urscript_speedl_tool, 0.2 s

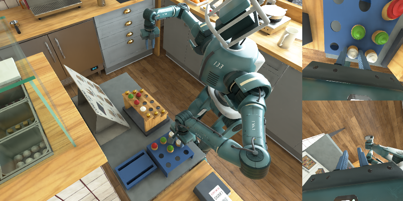R -17 748 1075, -1 100 0, 95 1 31, 29. L 131 890 463, 0 100 -1, -58 0 82, 32. Base. Camera 966, -1 77 64, 100 1 0

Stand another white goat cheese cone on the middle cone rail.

speedl(in_tool([0.000, 0.000, 0.000, 0.00, 0.00, 0.00]), a=5) # right
rq_move(188) # right
speedl(in_tool([-0.001, -0.001, -0.115, 0.00, 0.00, 0.00]), a=5) # left
rq_move(182) # left
set_base([0.000, 0.000, 0.00])
